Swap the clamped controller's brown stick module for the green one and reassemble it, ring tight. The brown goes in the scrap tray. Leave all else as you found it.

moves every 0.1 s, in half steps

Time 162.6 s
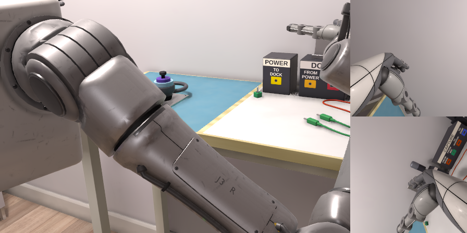C521 R570540473460484590589516543104t509490633i525612635m507613635r489613631e535594354 L406520578599496510509483402104t509510633i525388635m506387635r489387631e335597519

R499498498 L499498498
Ri499500500m500498500
Ri497500500m499479498r500489501
Ri494500500m498453484r499455493
Ri493500500m500443458r499438468
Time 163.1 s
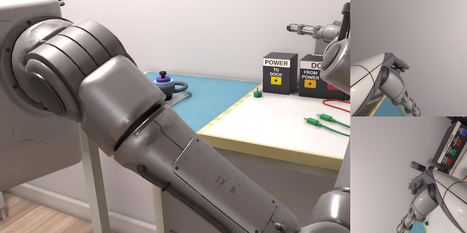C521 R571540473460484590589517543087t509490633i520612635m505573625r488579628e535594354 L406520578599496510509483402104t509510633i525388635m506387635r489387631e335597519

Rm501461455r500450443
Rm502485470r500479452
Rm501497488r501496479
Rm500499493r501500493
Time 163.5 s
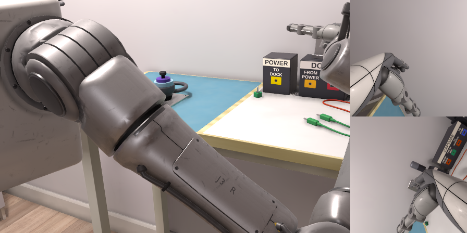C521 R571540473460484590589517543073t509490633i517611635m507547585r488543574e535594354 L406520578599496510509483402104t509510633i525388635m506387635r489387631e335597519

Rm500500495r501500497
B499505500
B497517500
B495533500
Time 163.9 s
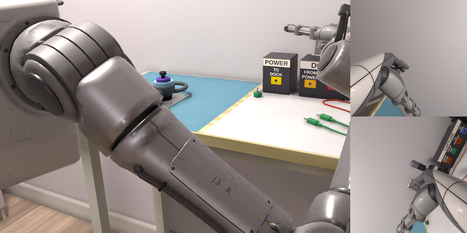C521 R569540474460483590589517543073t509490633i517611635m507547580r489543572e533594356 L405520579599496510509483402104t509510633i525388635m506387635r489387631e333597520

B492546501
B491552501
B491550501
B493542500
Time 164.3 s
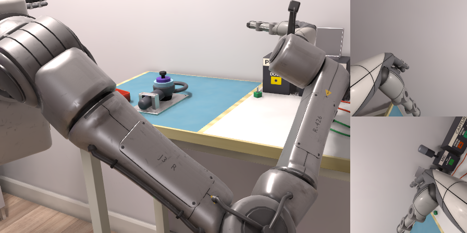C521 R551540491459484590589516543073t509490633i517611635m507547580r489543572e518594369 L386521596599496510510483402104t509510633i525388635m506387635r489387631e317597534

B495528500
B498512500
hold
hold
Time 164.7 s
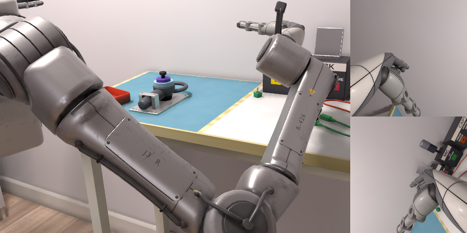C521 R548540493460484590589517543073t509490633i517611635m507547580r489543572e512594374 L384520598599496510509483402104t509510633i525388635m506387635r489387631e312596539

hold
hold
hold
hold
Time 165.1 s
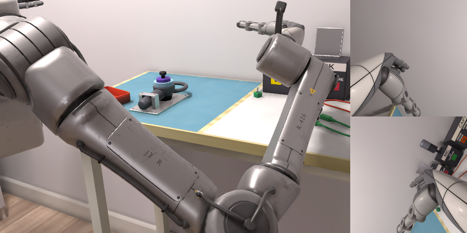C521 R548540494459484590589517543073t509490633i517611635m507547580r489543572e512594374 L383520598599496510510483402104t509510633i525388635m506387635r489387631e312597539

hold
R485508506495500497500t501504501i500498501
R470518519490500494500t501507501i499495501
R450528530487500489500t502510500i500491500
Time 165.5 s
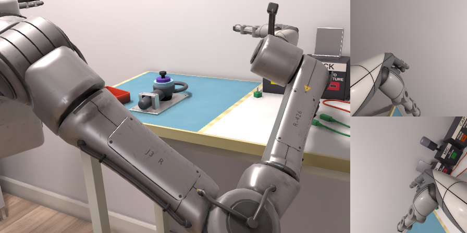C521 R544543496459489591589516542064t510496634i516606636m507547580r489543572e513593374 L383520598599496510510483402104t509510633i525388635m506387635r489387631e312597539

R438536538482500486500t502510500i500490500
R431540542479500485500t502510500i500491500e509498516
R431542544477500486500t502510500i500491500e506504529
R431542544477500486500t502510500i500490500
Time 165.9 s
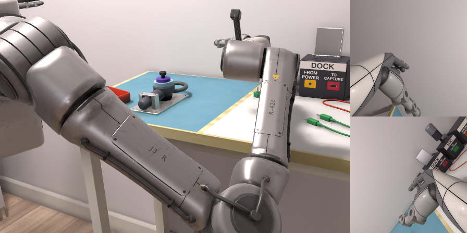C521 R531551504459504591591513540047t512507634i516595636m507547580r489543572e514593377 L383520598599496510510483402104t509510633i525388635m506387635r489387631e312597539

R431542544477500486500t502510500i500490500
R431542544477500486500t502510500i500490500
R433538544477500486500t500504500i500495500r500500499
R447530533482500488500t501518497i502481496m500500497r500500497
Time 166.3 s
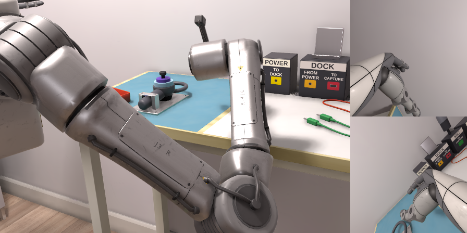C521 R516562515461524589592509538029t513519634i517582636m507547580r489543571e515595386 L383520598599496510510483402104t509510633i525388635m506387635r489387631e312597539

R464518520490500493500t500498500i500498500m500500501r500500501
R483510507495498495500t499497501m500500501r500500501
R494502500498498499500t499495501
hold
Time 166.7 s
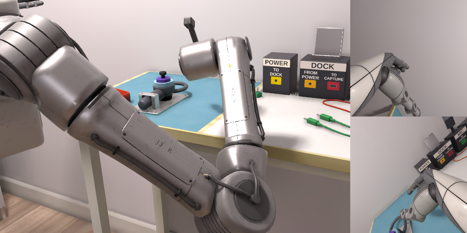C521 R513564517461529588592508538027t514520634i517580636m507547580r489543571e515596390 L383520598599496510510483402104t509510633i525388635m506387635r489387631e312597539

Rt500501500
hold
hold
hold
R501498496
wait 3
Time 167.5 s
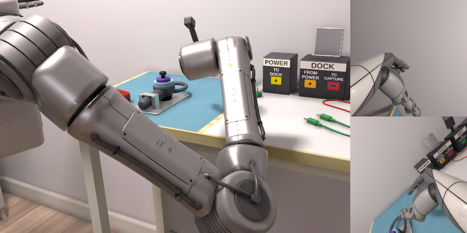C521 R513564517461529588592508538027t514521634i517580636m507547580r489543571e515595390 L383520598599496510510483402104t509510633i525388635m506387635r489387631e312597539

R484498502495500495500
R465500508487500491500
R442504516477502486500e515490560
R429506522472502483500
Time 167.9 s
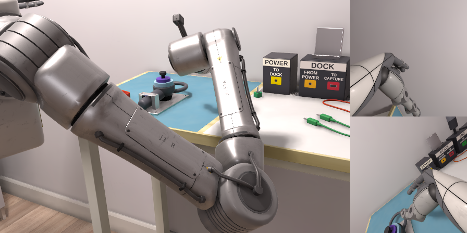C521 R508565518463536586593507537027t514521634i517580636m507547580r489543571e517594396 L383520598599496510510483402104t509510633i525388635m506387635r489387631e312597539

R422504524470500481500
R423504522471500479500
R440502515477500484500
R459502509485500490500
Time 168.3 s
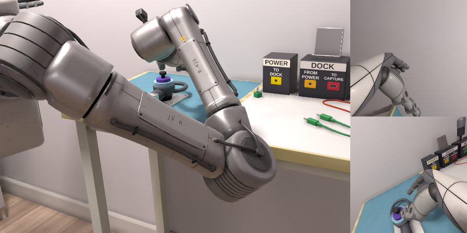C521 R491567523471558576593501536027t514521634i517580636m507547580r489543571e520588415 L383520599599496510510483402104t509510633i525388635m506387635r489387631e312597539

R480500503490500494500
hold
hold
hold
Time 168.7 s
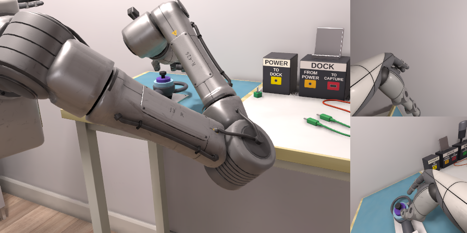C521 R489568524472562573594500535027t514521634i517580636m507547580r489543571e521586419 L383520598599496510510483402104t509510633i525388635m506387635r489387631e312596539

R499502502t501504500i500496500
R496508509t501505500i500494500
R494514516t501505500i500494500e486516510
R491516519501498502500t501504500i500495500
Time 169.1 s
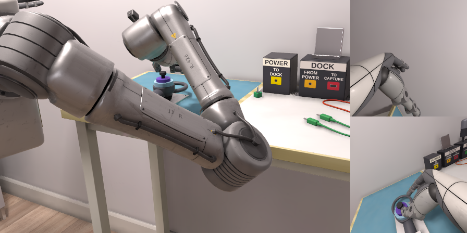C521 R488570527472562573593500536019t515526634i517575636m507547580r489543571e520587420 L383520598599496510510483402104t509510633i525388635m506387635r489387631e312596539

R491516519t500503499i500495499
R492516517t501515496i501483495m500500497r500500498
R492514515t500501500i499500500m500501500r500500501
R492512515t500505499i501496499m500500499r500500499
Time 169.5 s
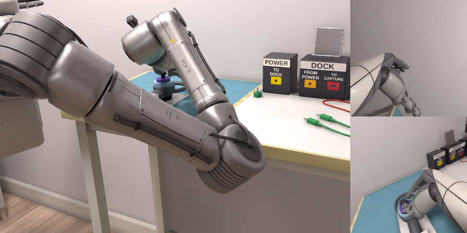C521 R486573531471562573593501536008t516533633i517567634m507547579r489543571e517590422 L383520598599496510510483402104t509510633i525388635m506387635r489387631e312596539

R493510512t499494502i499508502m500500502r500500501
R495510512
R496508507m500500501
R497504505
